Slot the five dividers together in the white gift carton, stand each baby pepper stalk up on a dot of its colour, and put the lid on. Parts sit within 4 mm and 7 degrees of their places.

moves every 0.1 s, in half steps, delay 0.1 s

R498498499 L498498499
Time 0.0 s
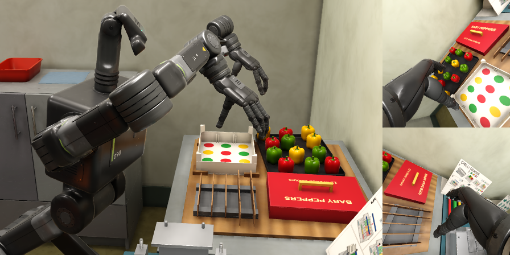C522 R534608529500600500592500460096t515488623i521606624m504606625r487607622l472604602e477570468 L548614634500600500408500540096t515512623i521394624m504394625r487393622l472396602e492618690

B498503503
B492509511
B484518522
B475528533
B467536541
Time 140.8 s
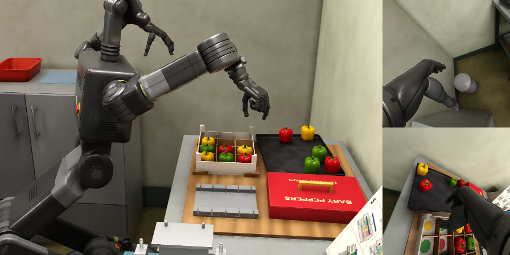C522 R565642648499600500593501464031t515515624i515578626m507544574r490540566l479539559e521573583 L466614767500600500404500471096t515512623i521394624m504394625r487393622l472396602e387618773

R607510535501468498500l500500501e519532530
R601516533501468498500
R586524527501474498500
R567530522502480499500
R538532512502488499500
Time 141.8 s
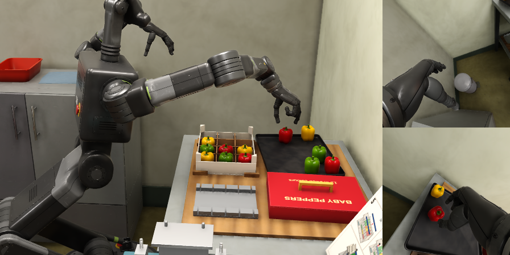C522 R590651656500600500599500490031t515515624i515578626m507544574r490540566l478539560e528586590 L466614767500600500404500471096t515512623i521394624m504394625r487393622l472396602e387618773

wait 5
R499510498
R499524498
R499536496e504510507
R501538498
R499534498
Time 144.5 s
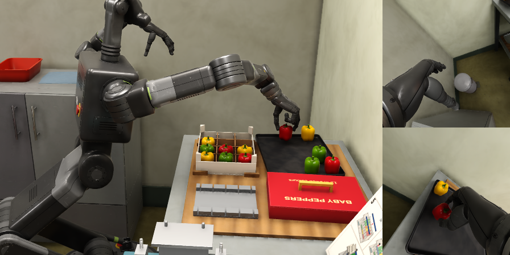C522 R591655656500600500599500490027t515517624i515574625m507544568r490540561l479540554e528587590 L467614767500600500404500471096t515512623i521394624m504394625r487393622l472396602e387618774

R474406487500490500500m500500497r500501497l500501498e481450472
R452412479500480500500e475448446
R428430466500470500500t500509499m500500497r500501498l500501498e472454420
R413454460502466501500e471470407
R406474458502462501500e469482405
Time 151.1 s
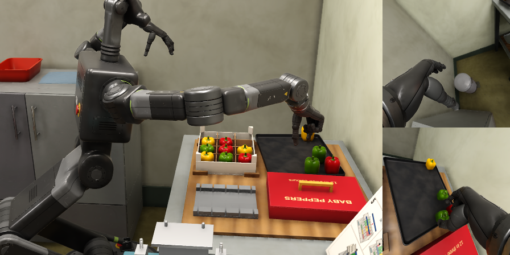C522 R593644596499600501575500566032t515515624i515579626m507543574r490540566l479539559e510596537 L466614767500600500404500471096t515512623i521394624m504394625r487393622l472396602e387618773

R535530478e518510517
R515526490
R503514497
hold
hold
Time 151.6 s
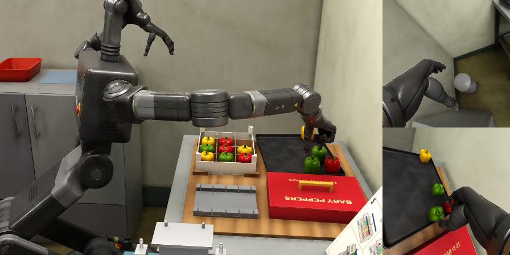C522 R600651592500600500575500566032t515515624i515579626m507543574r490540566l479539559e514599541 L467614767500600500404500471096t515512623i521394624m504394625r487393622l472396602e386618773

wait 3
R498496499
hold
hold
R498498499
hold
hold
R500512500500498500500
R499526502
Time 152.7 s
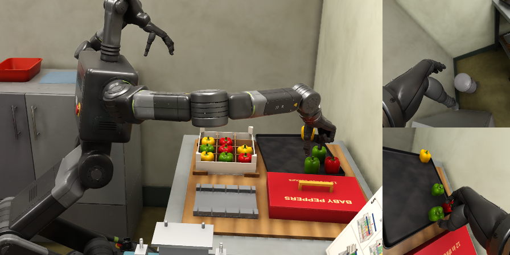C522 R600650592500600500575500566032t515515624i515579626m507543574r490540566l479539559e513599541 L466614767500600500404500471096t515512623i521394624m504394625r487393622l472396602e386618773

R499538502
R500538500
R499534498
R499526498
R498514499
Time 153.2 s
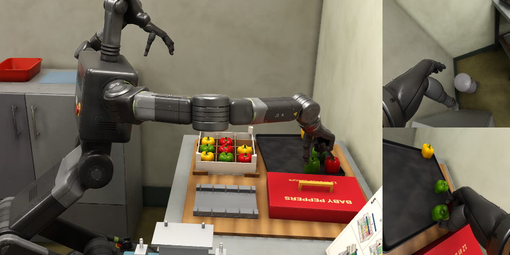C522 R600659593500600500575500567032t515515624i515579626m507543574r490540566l479539559e514603541 L467614767500600500404500471096t515512623i521394624m504394625r487393622l472396602e386618773

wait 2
R498498499t500503500i500497500
R498500499t500505500i500495500
Ri500494500
Rt500501500i500499500
Rt500505499i501495499m500500499r500500499
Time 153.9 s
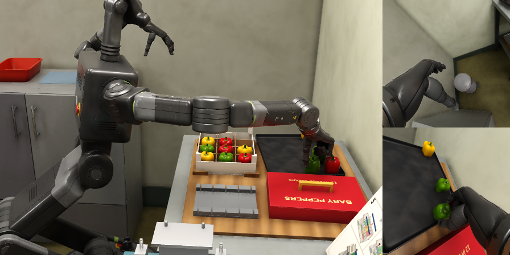C522 R600661593500600500575500567028t515517625i515576626m507543574r490540566l479539559e514603541 L466614767500600500404500471096t515512623i521394624m504394625r487393622l472396602e386618773

Rt500509499i501491499m500500497r500500497l500500498
Rl501500497
R499496498t501509499i501491499m500500497r500500497
R499480498m500500497r500500497l501501497
R498458499m500500497r500500497e499480502
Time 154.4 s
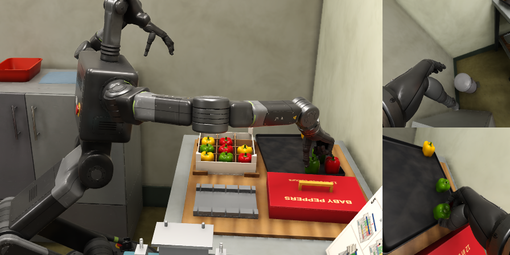C522 R600661593500600500575500567026t515518624i515575626m507543570r490540563l479539556e514603541 L466614767500600500404500471096t515512623i521394624m504394625r487393622l472396602e386618773

R498424501m500500497r500500497l500500498e497464503
R490404506m500500497r500500497l500500498
R469402523
R443414543m500500497r500501497l500501498
R420438559498502499500
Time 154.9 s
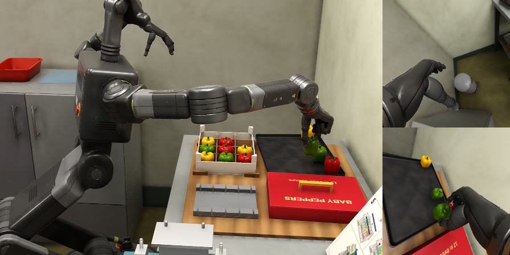C522 R594640597500600500575500567026t515518624i515575626m507544566r490540558l479540553e511594539 L467614767500600500404500471096t515512623i521394624m504394625r487393622l472396602e386618773

R410460567
R402478571m500501498r500501499l500501499e477474486
R402490571
R402498573
R402504571m500501500r499501499
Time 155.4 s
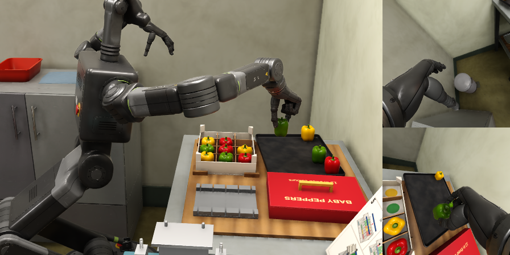C522 R571635614501600499575500566026t515518624i515575626m507545563r490542557l478541551e506589536 L466614767500600500404500471096t515512623i521394624m504394625r487393622l472396602e386618773

R404510572501502502500e499478510
R409520569
R425532557
R444540541
R467540522
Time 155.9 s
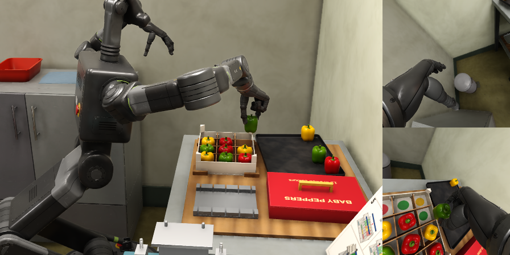C522 R551641630500600500576500565027t515518624i515575626m507545563r490542556l478541551e507585539 L466614767500600500404500471096t515512623i521394624m504394625r487393622l472396602e387618773

R485534509
R498520499
hold
R501498498
hold
hold
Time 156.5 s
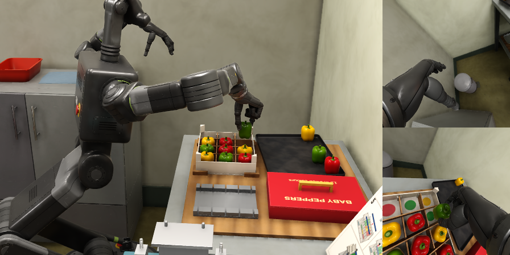C522 R549645631500600500576500565027t515518624i515575626m507545563r490542556l478541551e509587540 L466614767500600500404500471096t515512623i521394624m504394625r487393622l472396602e387618773

R499512498
R497528495
R497540495e506512502
R499542498e507510504
R500544500e509510505
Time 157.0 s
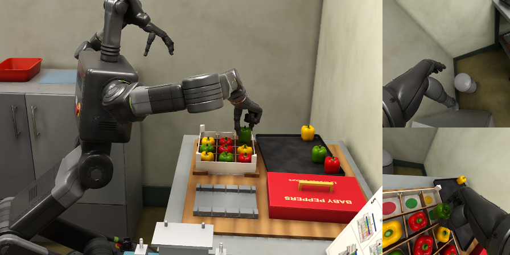C522 R549652631500600500576500565027t515518624i515575626m507545563r490542556l478541551e510589540 L466614767500600500404500471096t515512623i521394624m504394625r487393622l472396602e387618773

R500544500
R501536498
R499528498
R499516498
hold
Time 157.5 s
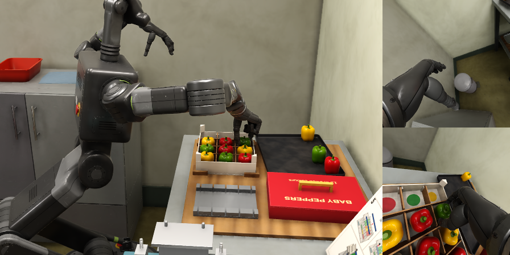C522 R549660631500600500576500565027t515518624i515575626m507545563r490542556l478541551e511591541 L466614767500600500404500471096t515512623i521394624m504394625r487393622l472396602e386618773

hold
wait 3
R502498499
hold
hold
hold
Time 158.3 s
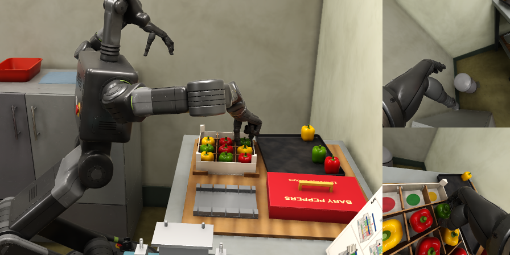C522 R549661631500600500576500565027t515518624i515575626m507545563r490542556l478541551e512592541 L466614767500600500404500471096t515512623i521394624m504394625r487393622l472396602e386618773

R499500498t501504499i500496499
Rt500501500i500499500
Rt500499500i500501500
R501500498t500498500i500502500
Rt500498500i500502500
Rt500498500i500502500
hold
R501496498
R499480498
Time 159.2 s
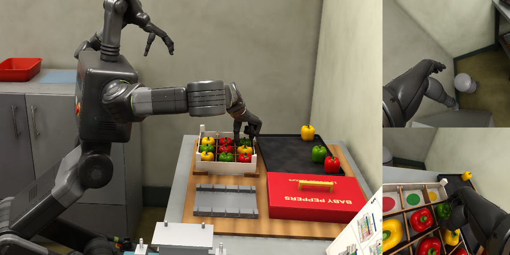C522 R549661631500600500576500565031t515515624i515578626m507545563r490542556l478541551e512592541 L466614767500600500404500471096t515512623i521394624m504394625r487393622l472396602e386618773

R501460498
R508436494i500501500m500499503r500499502l500499502
R524424486m500499506r500499504l500499503e482472491
R551430470l501497504
R578446457m500500506r500499506l501499505
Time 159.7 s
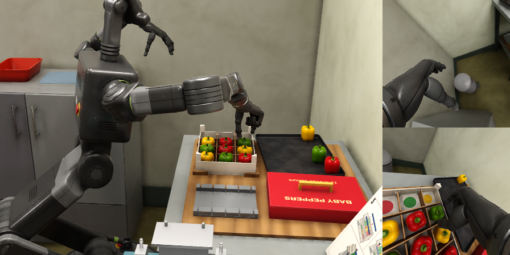C522 R552648629500600500576500565032t515515624i515579626m507544567r490541559l478540553e508587539 L466614767500600500404500471096t515512623i521394624m504394625r487393622l472396602e386618773

R593466446t500501500m500500505
R600480444m500499505r500499505l500500503
R602492442501498498500r500500502
R602494442r500500502l500500502e513508512
R600498444
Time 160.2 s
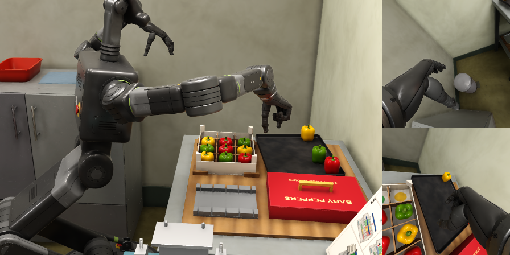C522 R573642618500600500576500566031t515515624i515579626m507543574r490540565l478539558e509590538 L466614767500600500404500471096t515512623i521394624m504394625r487393622l472396602e386618773

R600498444
R600502444
R600502444
R598508443
R595514447
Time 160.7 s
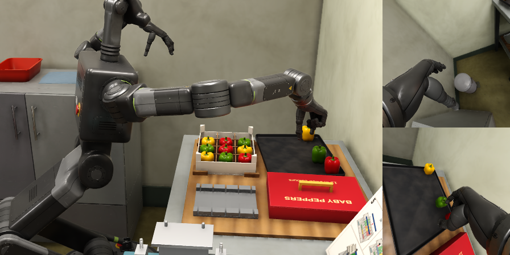C522 R601643603500600500575500566031t515515624i515579626m507543574r490540566l478539560e518595548 L466614767500600500404500471096t515512623i521394624m504394625r487393622l472396602e386618773

R580522455
R561526465
R535528476499498498500
R516526488
R503514495
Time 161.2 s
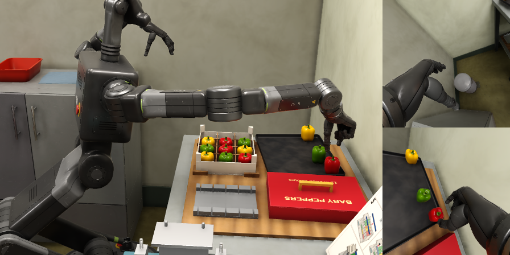C522 R616649594500600500574500567031t515515624i515579626m507543574r490540566l478539560e525602558 L467614767500600500404500471096t515512623i521394624m504394625r487393622l472396602e386618773

hold
R498498499500502500500
R498498499
hold
R499504498
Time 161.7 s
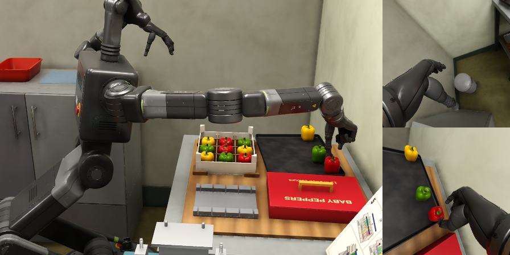C522 R617651594500600500575500566031t515515624i515579626m507543574r490540566l478539560e525603559 L467614767500600500404500471096t515512623i521394624m504394625r487393622l472396602e386618773

R498518499e502502501
R498532499
R499536502
R498536499
R498530499
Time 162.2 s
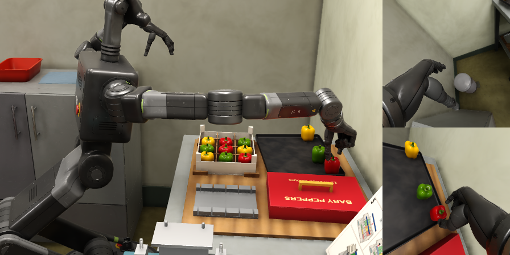C522 R617657594500600500575500566031t515515624i515579626m507543574r490540566l478539560e525605559 L467614767500600500404500471096t515512623i521394624m504394625r487393622l472396602e387618773

R499520498
R498508499
hold
hold
hold
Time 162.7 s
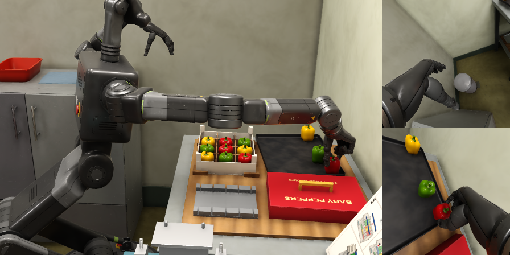C522 R617661594500600500575500566031t515515624i515579626m507543574r490540566l478539560e525607558 L467614767500600500404500471096t515512623i521394624m504394625r487393622l472396602e386618773

R499498498
hold
R497498497
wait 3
Rt500505500i500495500
R498500499
Rt500505500i500495500
Rt500502500
Rt501507499i501493499m500500498r500500498l501500498
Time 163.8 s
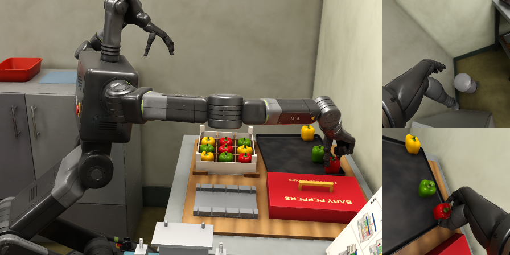C522 R616661594500600500575500566026t515518625i515576626m507543573r490540565l479539559e525607558 L467614767500600500404500471096t515512623i521394624m504394625r487393622l472396602e387618773

Rt500508499i501491499m500500497r500500497
Rt500510498i501490498m500500497l501501497
R498496499m500500497r500500497
R499478498t501509499m500500497r500500497l501500498
R499456498m500500497l500500498
R496424499m500500497r500500497l500500498
R488404505e494450500
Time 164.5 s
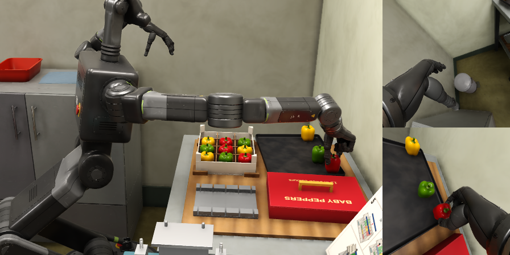C522 R616656594500600500575500566025t515518624i515574625m507543568r490540561l479540555e525604558 L467614767500600500404500471096t515512623i521394624m504394625r487393622l472396602e387618773

R466402520m500500497r500501497l500501498
R437414535
R413440545m500500497r500501498l500501498
R401458552
R394478557m500501498r500501498l500501498e456470449
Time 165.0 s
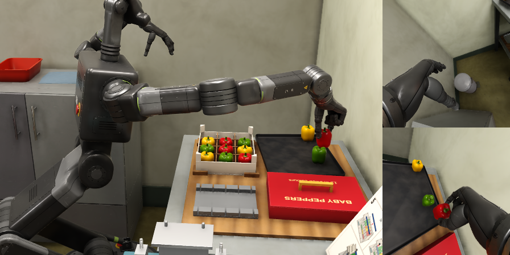C522 R604636601501600500575500566025t515518625i515574625m507543564r490541558l478541552e516592548 L466614767500600500404500471096t515512623i521394624m504394625r487393622l472396602e386618773

R391488560e461474459
R391496560e467478468
R390496562m500501500r499502499
R391500560
R393498560
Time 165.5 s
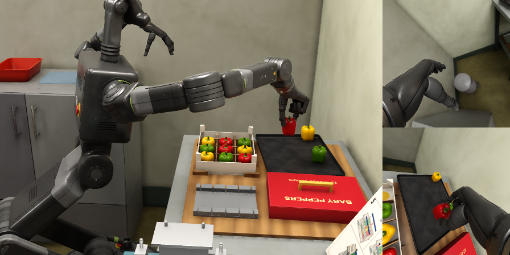C522 R577634616501600500575499566026t515518625i515574625m507545563r490543556l478542551e508587539 L466614767500600500404500471096t515512623i521394624m504394625r487393622l472396602e387618773

R391498558501502502500e486478496
R391498558e490472506
R393498559e494468513
R393500559
R393500559
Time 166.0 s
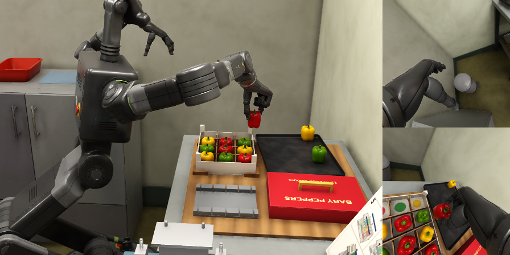C522 R551634631500600500576500565026t515518625i515574625m507545563r489543556l478542551e506580541 L466614767500600500404500471096t515512623i521394624m504394625r487393622l472396602e387618773

R393504559
R396512557
R401520554e515458562
R418532544
R437540533
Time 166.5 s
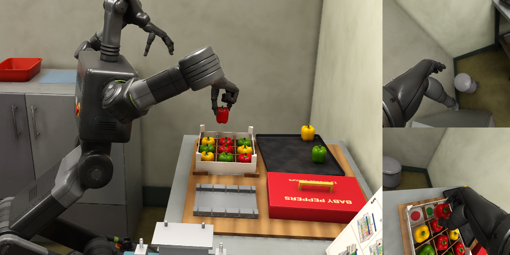C522 R525637646501600500575500566026t515518625i515574625m507545563r489543556l478542551e509571553 L466614767500600500404500471096t515512623i521394624m504394625r487393622l472396602e386618773

R464540517
R486532507
R498518499
R501506498
hold
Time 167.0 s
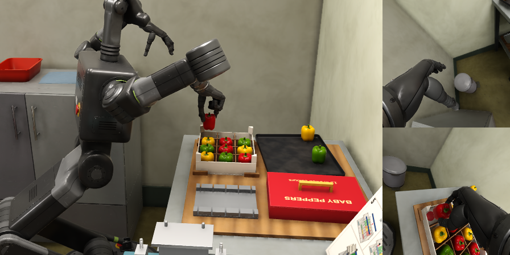C522 R519645649500600500575500566026t515518625i515574625m507545563r489543556l478542551e513572558 L466614767500600500404500471096t515512623i521394624m504394625r487393622l472396602e387618773

hold
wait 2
R502500499
R504500499
hold
R501498498
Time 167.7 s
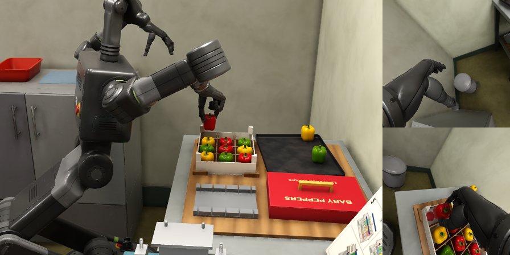C522 R519645649500600500576500566026t515518625i515574625m507545563r489543556l478542551e513572558 L466614767500600500404500471096t515512623i521394624m504394625r487393622l472396602e386618773

hold
hold
R499512496
R497528495
R497540495500502500500e515512514
R499542498
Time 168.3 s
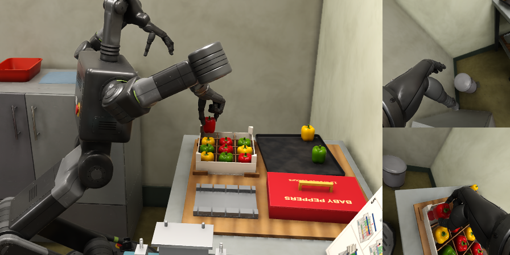C522 R519650649500600500576500565026t515518625i515574625m507545563r489543556l478542551e515574559 L466614767500600500404500471096t515512623i521394624m504394625r487393622l472396602e386618773

R499544498
R499544498
R501536498
R501528498
R501516498
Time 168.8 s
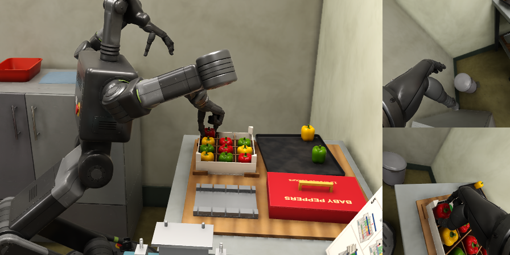C522 R519660649500600500576500565026t515518625i515574625m507545563r489543556l478542551e519580562 L466614767500600500404500471096t515512623i521394624m504394625r487393622l472396602e386618773

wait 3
Rt500505499i500496499
R501500498t500499500i500499500
Ri500501500
Rt500498500i500502500
Rt500498500i500502500
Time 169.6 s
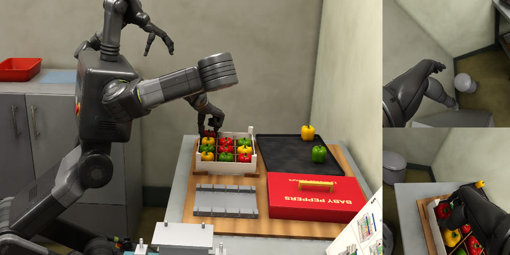C522 R519661649500600500576500565029t515517625i515576625m507545563r489543556l478542551e520581562 L466614767500600500404500471096t515512623i521394624m504394625r487393622l472396602e386618773

Rt500498500i500502500
hold
R501496498
R501482498t500499500m500500501
R501462498e481470493
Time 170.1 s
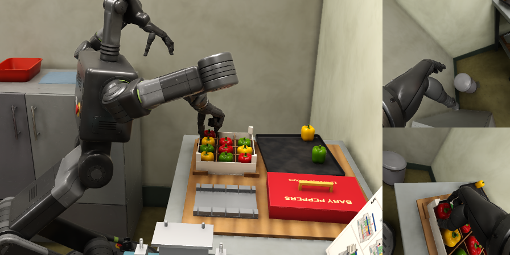C522 R519661649500600500576500565031t515515625i515578625m507545563r489543556l478542551e520580562 L466614767500600500404500471096t515512623i521394624m504394625r487393622l472396602e386618773

R509436496m500499503r500498502l500499502
R523422490m500499505r500499504l500499503
R553428479m500500506r500498507l501498506
R579446467500498500500m500500506l501499503
R600466460m500500505r500500504e480518451
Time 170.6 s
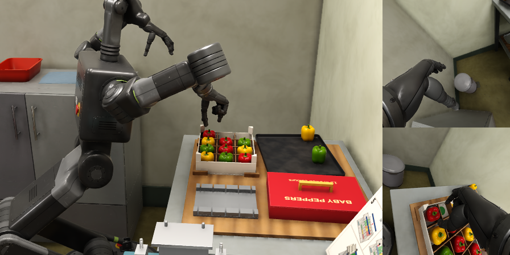C522 R526646646500600500576500565032t515515625i515578625m507544569r490541561l478540555e512575552 L466614767500600500404500471096t515512623i521394624m504394625r487393622l472396602e387618773

R606480458t500501500m500499504r500500502l500500502e487520463
R608490458r500500502
R606496460r500500502
R606498458l501500502
R609498457r500499501
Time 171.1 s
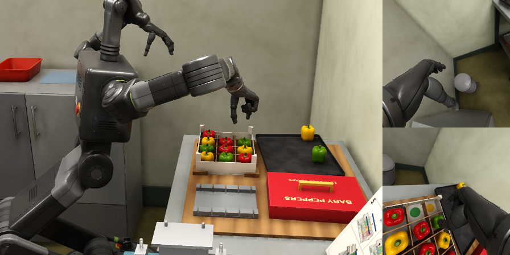C522 R552642637500600500576500565031t515515625i515578625m507543574r490541565l478540558e510581546 L466614767500600500404500471096t515512623i521394624m504394625r487393622l472396602e386618773

R608498458e512518503
R608500458r500499501l500499501e516518510
R606500460499498498500e520518518
R606500460e523522521
R606500460e526524526
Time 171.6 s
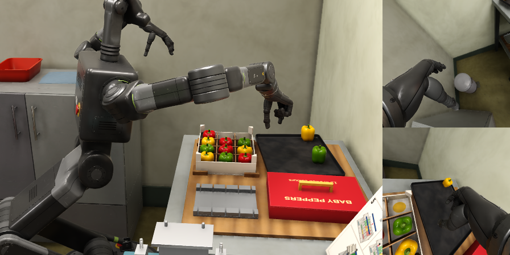C522 R579642627500600500575500566031t515515625i515578625m507543574r490540566l478539560e515586548 L466614767500600500404500471096t515512623i521394624m504394625r487393622l472396602e387618773

R604502457e531526533
R603510457500500500500
R599512462
R583520468
R562526475
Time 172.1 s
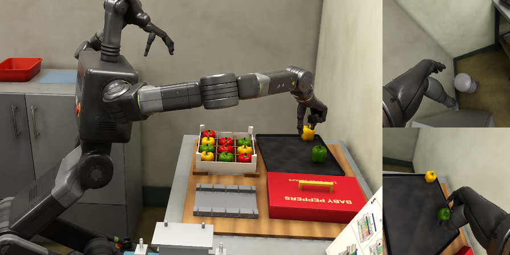C522 R604645617499600500575501566031t515515625i515578625m507543574r490540566l478539560e523594559 L467614767500600500404500471096t515512623i521394624m504394625r487393622l472396602e387618773

R538528483
R517524490
R503514495
hold
hold
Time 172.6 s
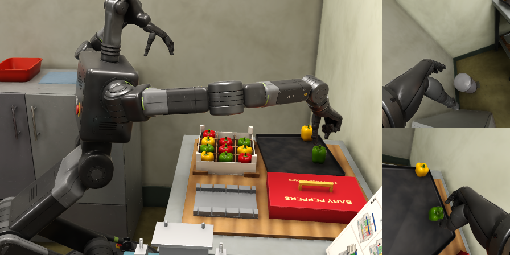C522 R611651614500600500575500566031t515515625i515578625m507543574r490540566l478539560e525599562 L467614767500600500404500471096t515512623i521394624m504394625r487393622l472396602e387618773

hold
hold
hold
R498496499
R496496499
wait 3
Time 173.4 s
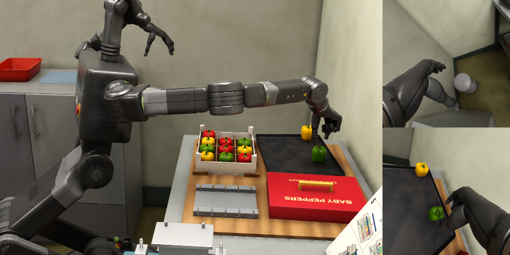C522 R611650614500600500575500566031t515515625i515578625m507543574r490540566l478539560e525598561 L466614767500600500404500471096t515512623i521394624m504394625r487393622l472396602e387618773

R500512500
R501526502
R499538502500498500500e505512505
R498538499
R499532498
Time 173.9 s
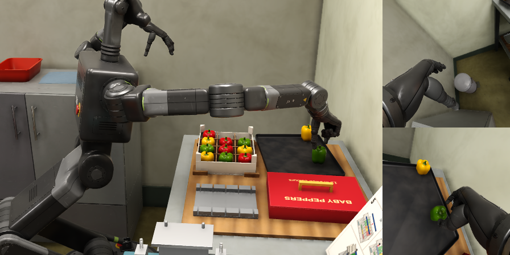C522 R611657615500600500574500567031t515515625i515578625m507543574r490540566l478539560e526601562 L467614767500600500404500471096t515512623i521394624m504394625r487393622l472396602e386618773

R499526498
R499514498
R499504498
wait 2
Rt500505500i500495500
R499500498
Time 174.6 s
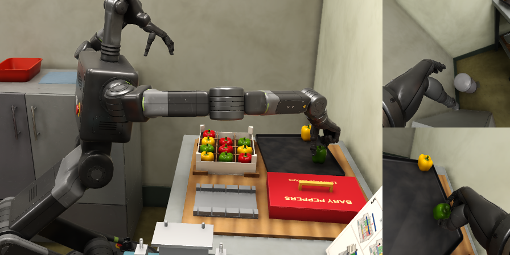C522 R611661615500600500574500567028t515517625i515576625m507543574r490540566l478539560e526603562 L466614767500600500404500471096t515512623i521394624m504394625r487393622l472396602e386618773

Rt500505500
Ri501497500
Rt500508499i501493499m500500497r500500497l501501498
Ri501492499
Rt501509499i501490499m500500497l501501497
R498496499m500500497r500500497
R498480499m500500497l501500498
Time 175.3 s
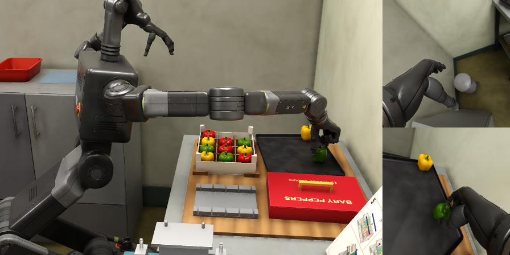C522 R611661615500600500574500567026t515518625i515575625m507543570r490540563l479540557e526603562 L467614767500600500404500471096t515512623i521394624m504394625r487393622l472396602e386618773

R498460499t501509499m500500497r500500497l500500498
R498428499
R491408502t501510498m500500497r500501497l500500498e490456499
R468402512
R440412523m500500497r500501497l500501498
